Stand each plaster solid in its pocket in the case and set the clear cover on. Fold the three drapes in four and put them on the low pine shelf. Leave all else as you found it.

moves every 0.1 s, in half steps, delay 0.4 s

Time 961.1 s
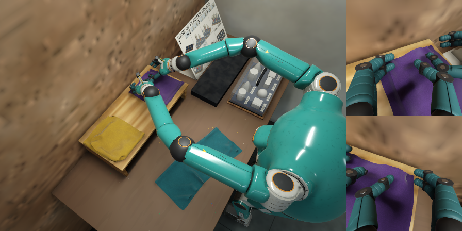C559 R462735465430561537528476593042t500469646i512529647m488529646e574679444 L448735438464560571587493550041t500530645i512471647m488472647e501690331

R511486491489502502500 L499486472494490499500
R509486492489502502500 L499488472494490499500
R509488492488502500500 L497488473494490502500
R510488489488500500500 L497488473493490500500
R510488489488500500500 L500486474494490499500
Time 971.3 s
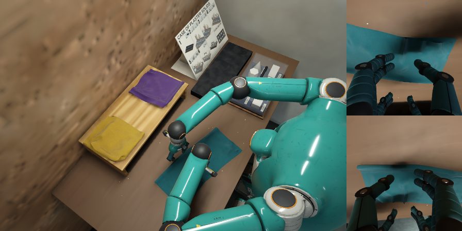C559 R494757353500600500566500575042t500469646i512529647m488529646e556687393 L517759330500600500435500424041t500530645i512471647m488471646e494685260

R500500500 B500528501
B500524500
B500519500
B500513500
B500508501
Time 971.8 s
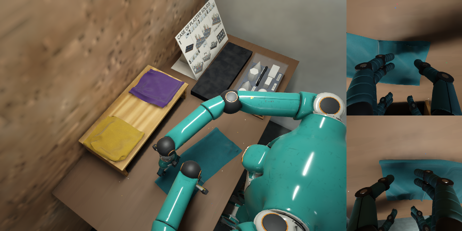C559 R484757337500600500565500576042t500469646i512529647m488529646e546686377 L508759313500600500435500424041t500530645i512471647m488471646e484685243

hold
hold
hold
hold
hold
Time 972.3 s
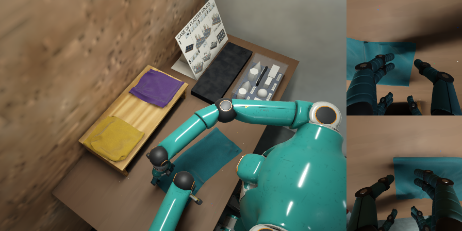C559 R478757328500600500565500576042t500469646i512529647m488529646e540687368 L502759305500600500435500424041t500530645i512471647m488471646e479685235

R500508500 L500508500
R501516502 L502516503
R502526503 L504526507
R500534504502500499500 L503532508
R500538504 L503534508500502500500
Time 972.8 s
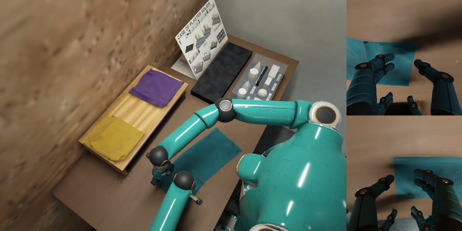C559 R479757329500600500565500576042t500469646i512529647m488529646e540687368 L503759305500600500435500424041t500530645i512471647m488471646e479685235

R502536503 L503534508
R503536505502502499500 L504534510
R500534504 L503534508
R499528503 L503528505
R501520502 L502518503
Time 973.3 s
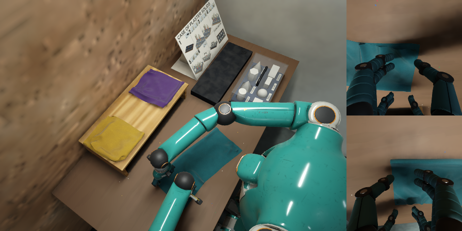C559 R479765329500600501565499576042t500469646i512529647m488529646e541691367 L503766306500600500435500424041t500530645i512471647m488471646e479690237

R501510502 L501510502
hold
hold
hold
R500502500 L500500500
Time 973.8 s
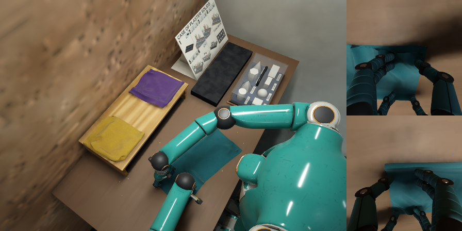C559 R479773330501600501566498575042t500469646i512529647m488529646e541696366 L504774308500600500434500425041t500530645i512471647m488471646e479696240

R500504500 L500502500
R500506500 L500506500
R500508500 L500508500
R500508500 L500506500
R500508500 L500508500
hold
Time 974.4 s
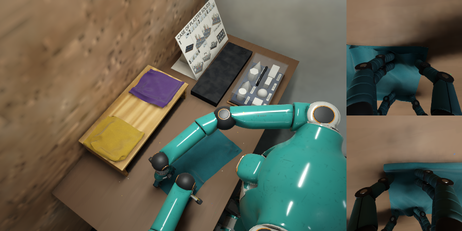C559 R479774331501600501566498575042t500469646i512529647m488529646e541696365 L504775308500600500434500424041t500530645i512471647m488471646e479696240

R501508502
hold
Li500498501
Rt500501500
Rm500500501
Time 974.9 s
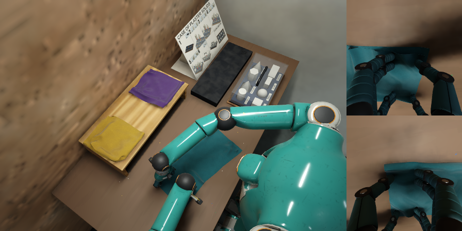C559 R479775330501600501566499575042t500470646i512529646m488529646e541697365 L504775308500600500434500424042t500531645i512472646m488472646e480697240

Lm500499501
Rt500505500i500496501m500496501 L499506498t500495500i500504500m500504500
R500506500i500496500m500495500
Rt500505500i500495500m500495500 L497504499m500505500
Rt500505500i500495500m500495500 Lt500496500i500504500m500505500
R500504500t500505500i500495500m500495500 Lt500496500i500504500m500505500
Rt500505500i500495500m500495500 L500506500t500496500m500505500
Rt500505500i500495500m500495500 Lt500496500i500504500m500505500
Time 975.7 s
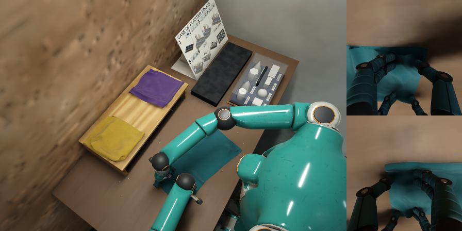C559 R480775331501600501566498575036t500473646i512526647m488526647e541697365 L504775308500600500434501425036t500527645i512474646m488474646e479697240

R500506500t500505500i500495500m500495500 Lt500496500m500504500
Rt500505500i500495500m500495500 Lt500496500i500503500m500505500
R501508502t500505500i500495500m500495500 Lt500496500i500503500
Rt500505500i500495500m500495500 Lt500496500i500503501m500504500
Rt500504500i500495500m500495500 Lt500496500i500503501m500504500
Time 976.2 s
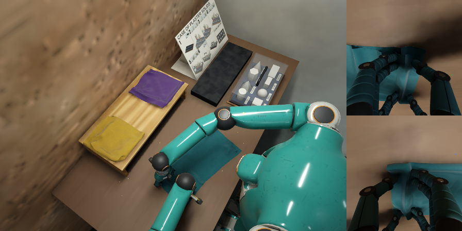C559 R479775330501600501566499575023t500479645i512520647m488520647e541697365 L504775308500600500434500425026t500523645i512479646m488481646e479697240

Rt500504500i500495500m500495500 Lt500496500i500503500m500504500
R500506500t500504500i500495500m500495500 L499508498t500496500i500504500m500504500
Rt500499500i500495500m500495500 Lt500496500i500504500m500504500
Rt500499500i500494500m500494500 L499506498t500496501m500504501
Ri500494500m500494500 Li500503501m500504501
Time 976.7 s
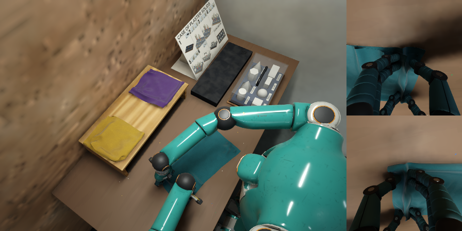C559 R479775331501600501566499575011t500485645i512513647m488513647e541697365 L504775308500600500434500425016t500518645i512484646m488486646e479697240

Ri500494499m500493499 Lt500496500i500503501m500505500
Ri500493499m500493499 Lt500495500i500504501m500506500
Ri500493499m500495499 Lt500499500i500505500m500506500
Ri500496499m500498499 L499506498i500506500m500507500
Rt500511496i500493496m500492496 Li500506499m500502499
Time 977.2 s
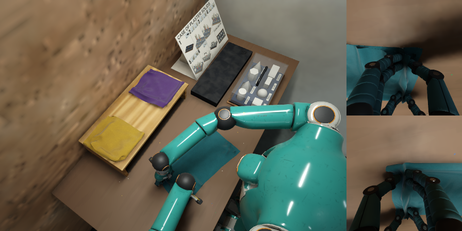C559 R480774331501600501566498575007t500484646i512508647m488509648e541696365 L504775308500600500434500425007t500513646i512488646m488491647e479697240

Rt500520491i500487492m500485492 Li500507499
Rt500525487i500482490m500480490 Li500507499
Rm500481490 Lt500497499i500502499m500503499
Lt500488495i500508496m500511496
Lt500479490i500515492m500518492
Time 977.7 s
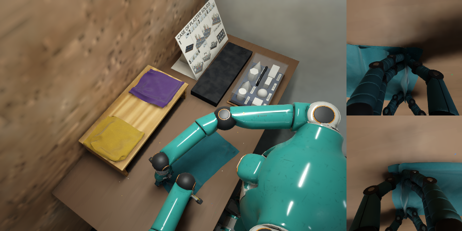C559 R480775331501600501566498575000t500486645i512503646m488505646e541697365 L504775309500600501434501425003t500514646i512493647m488494648e479697240

R499506498 Lt500473485i500520489m500522488
Lm500520489
R499508498
hold
Lt500476487
L498508497
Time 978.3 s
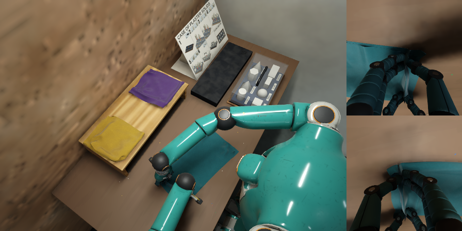C559 R480775331501600502566498575000t500488644i512502646m488504646e541697365 L504775309500600501434501425000t500512645i512494647m488496647e479697240

hold
L498508497498500501500
hold
hold
hold
R499506498 L498506497
hold
hold
hold
L499508498
hold
R500508500
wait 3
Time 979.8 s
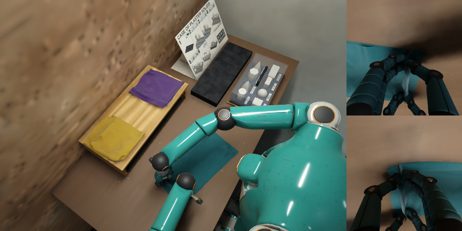C559 R480775331501600501566498575000t500488644i512502646m488504646e541697365 L504775309500600500434500425000t500511645i512495646m488497646e479697240

hold
hold
L498506497
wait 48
R501498502 L498498497
R502488503499504498500 L497490495499500498500
R501472506498506501500 L498476497
R505462508498508501500 L499466498
R507460512498508501500 L501462502500502500500
R508460514497508499500 L502462503500506500500
R508460514499508498500 L501462506500506500500
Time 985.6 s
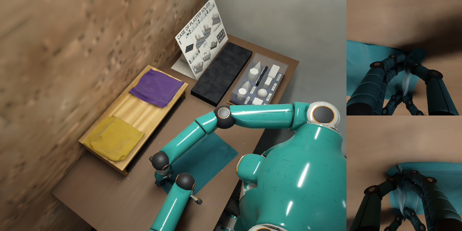C559 R480773331501600501567499574000t500488644i512502646m488504646e541696367 L504774308500600500434500425000t500510645i512496646m488497646e479696240

R508462514499506498500 L504464510500506500500
R508462516499506498500 L506462510500506500500
R510464515499506498500 L505462508500506500500
R510462515499506498500 L504462510500508500500
R508462516499506498500 L504462510500508500500e496472509
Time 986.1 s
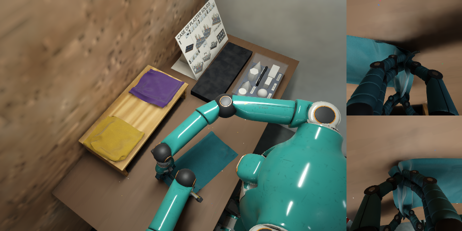C559 R482761334500600500572500569000t500488644i512502646m488504646e542689375 L504763309500600500431500427000t500510645i512496646m488497646e479690239

R507464515499508498500 L505462508500506500500
R508464514499508498500 L504464507500506500500
R507470512 L501470506
R504480510502504499500 L500478504499504498500
R501490506 L501490502
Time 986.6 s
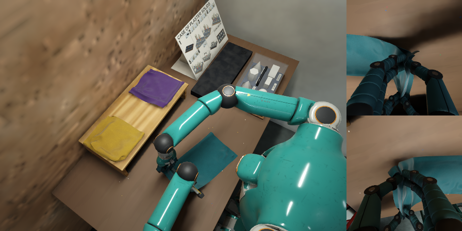C559 R484751338501600499576500564000t500488644i512502646m488504646e543682381 L505752312499600501427500432000t500510645i512496646m488497646e478684242

R501498502500500500500 L501498502500500500500
hold
hold
hold
hold
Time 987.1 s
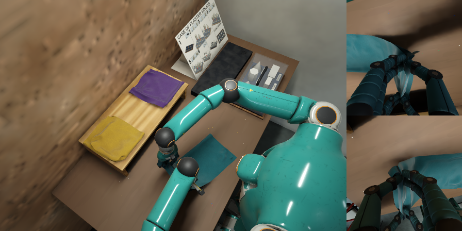C559 R486744340502600499579499561000t500488644i512502646m488504646e544678385 L505746313500600501424500435000t500510645i512496646m488497646e478680243

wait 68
R503488508498504501500 L499488503499504503500
R507474515497508502500 L500474507499508503500
R509458522496512505500 L500460514499512506500
R513450528496516505500 L499452517497514507500
R514446529495518503500 L500446519497516507500
R514446529493516504500 L498446520498516508500
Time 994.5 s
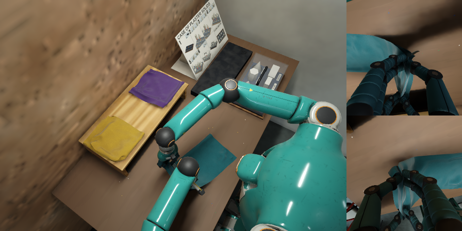C559 R486744341501600498579500561000t500488644i512502646m488504646e545678386 L505745313499600501424499435000t500510644i512496646m488497646e478680244

R513444528494516506500 L498446520498516508500i500517491
R514446529494518506500 L497446518497516507500
R514446529493518504500 L497446518497518507500
R514448529495516503500 L498448520498518508500
R514446529496518505500 L496446519498518508500
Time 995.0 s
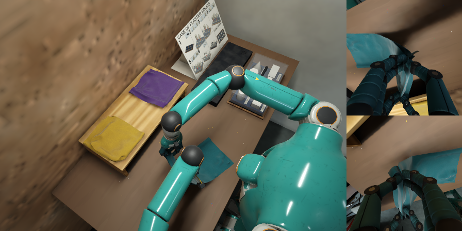C559 R489730348496600494587507549000t500488644i512502646m488504646e551671396 L505732318492600500416494447000t500510644i512497645m488497646e477672250

R512446530495520508500 L494444520499518510500e508462521
R512446530496520509500 L492446521499520510500e510462520
R512446530496522509500 L490446522497522511500e510466520
R512444530495524510500 L489446524500522512500e516454514
R512446530495524510500 L489446524500522512500e518450510
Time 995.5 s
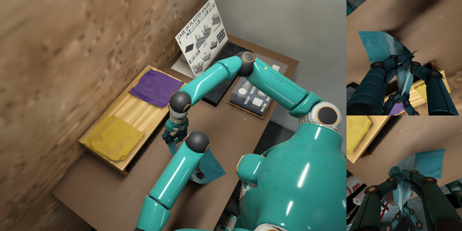C559 R493715356489599490593514533000t500488644i512502646m488504646e559663406 L503717324485599500409486462000t500510644i512497645m488497646e479664257

R514446529496522509500 L489446524500522512500
R511448529496522509500 L489448524500522512500
R509448530496524509500 L487448525500522512500e517460508
R510446531497522511500 L485446526500522512500e521452503
R511446529497522511500 L485444526501522513500
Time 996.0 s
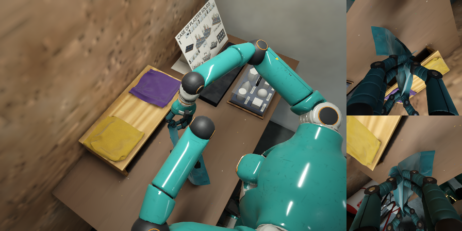C559 R496700364477597489596524512000t500488644i512502646m488504646e569656413 L500701330475597503405476481000t500509644i512497645m488497646e482653261

R510446527499522513500 L487446525504522514500
R508448528500522514500 L485448526505520516500
R507450526501522516500 L484450527505520516500
R505450527502522515500 L482448528505520516500
R505450527502522515500 L482448528505520516500
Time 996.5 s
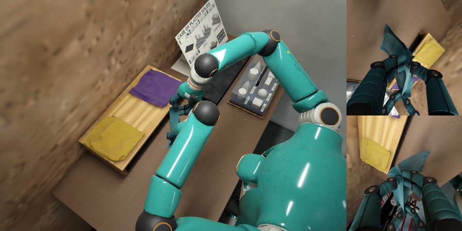C559 R499685371465593493594534490000t500488644i512502646m488504646e578649417 L497686338466594510406466502000t500509644i512497645m488497646e487643264

R506448525501522516500 L482448528507520515500
R506448525501520516500 L482448528508520516500
R504448526502520515500e526472496 L482448528508520516500
R502450525504520514500e523474495 L481450526508518516500
R498450523505520516500 L478448525508516516500
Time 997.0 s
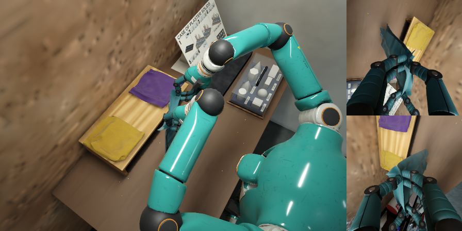C559 R501671379451587502584547472000t500488644i512502646m488504646e586644419 L493672346457588522414453518000t500509644i512497645m488497646e489638266

R496452524505518516500 L478448525508516514500
R498448523507518515500 L478448525511516514500
R497450521507518515500 L477450524511514514500
R496460517506514513500 L480460517507510512500
R497474514504510510500 L484472512505508508500
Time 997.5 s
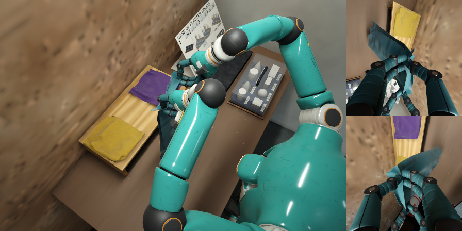C559 R501656385440579514569560459000t500488644i512502646m488504646e592638418 L488658354450579535426440530000t500509644i512497645m488497646e491635267

R496486509 L488484507
R499496506
L496500498
hold
hold
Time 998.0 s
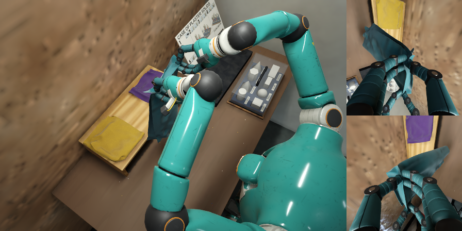C559 R500644390433570526555569454000t500488644i512502646m488504646e593634416 L483646361448571547437431534000t500509644i512497645m488497646e492634268

hold
hold
hold
hold
hold
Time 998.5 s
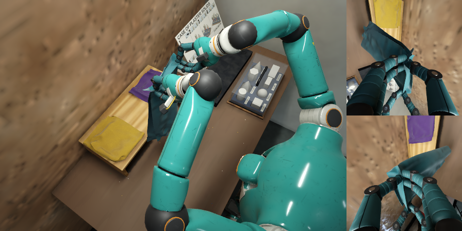C559 R500644390433570526554570453000t500488644i512502646m488504646e593633416 L483645361447570548437430534000t500509644i512497645m488497646e492634268

hold
hold
hold
hold
hold
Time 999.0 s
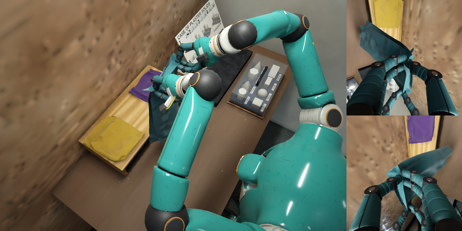C559 R500644390433570526554570453000t500488644i512502646m488504646e593633416 L483645361447570548437430534000t500509644i512497645m488497646e492634268

hold
hold
hold
hold
hold
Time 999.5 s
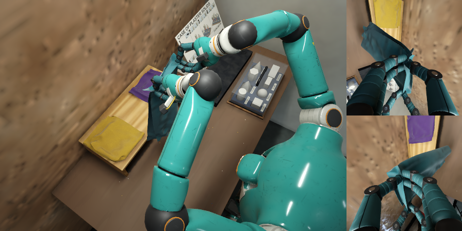C559 R500644390433570526554570453000t500488644i512502646m488504646e593633416 L483645361447570548437430534000t500509644i512497645m488497646e492634268

hold
hold
hold
hold
hold
hold
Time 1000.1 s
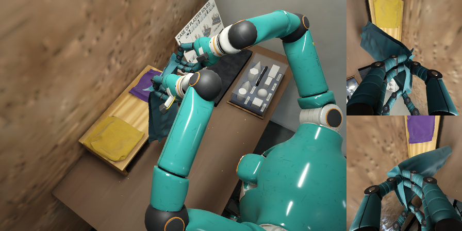C559 R500644390433570526554570453000t500488644i512502646m488504646e593633416 L483645361447570548437430534000t500509644i512497645m488497646e492634268

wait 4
R489502509504502502500 L486500504505498504500
R476500515506502506500 L474500511507498507500
R464498522506502510500 L462504519509498511500
R456496528508502514500 L452504525511498514500
R451496528511502514500 L449504527510498515500
R451496528511502514500 L449502527512496516500e495510503
